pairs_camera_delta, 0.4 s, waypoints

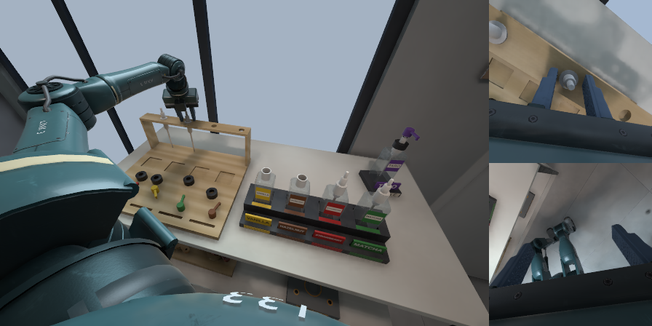R 468 184 67, 0 76 65, 51 56 -65, 110. L -221 -176 737, -3 49 87, 100 -6 7, 36. Base. Head 39 40. Camera 1335, 0 -76 -65

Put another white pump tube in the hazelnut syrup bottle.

R: position x=+0 y=+0 z=+0 | L: position x=+0 y=+0 z=+0 rotation rx=+0.1 ry=+0.1 rz=+0.0 grip=-36
